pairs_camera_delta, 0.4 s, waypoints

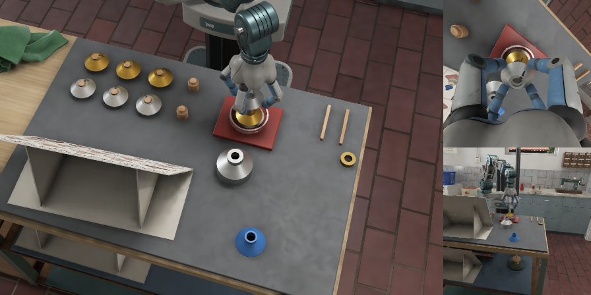R 71 -125 1336, 0 50 87, 90 39 -22, 62, tips 0 -41 157, 40 0 157, 0 41 157, -41 0 157. Base. Camera 1238, 0 -50 -87

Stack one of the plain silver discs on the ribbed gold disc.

position x=+0 y=+5 z=+11 grip=-14 thumb thumb_x=+0 thumb_y=+5 thumb_z=-1 index index_x=-9 index_y=+0 index_z=-2 middle middle_x=+0 middle_y=-10 middle_z=-3 ring ring_x=+9 ring_y=+0 ring_z=-2 | base forward=+0 left=+0 turn_left=+0.0
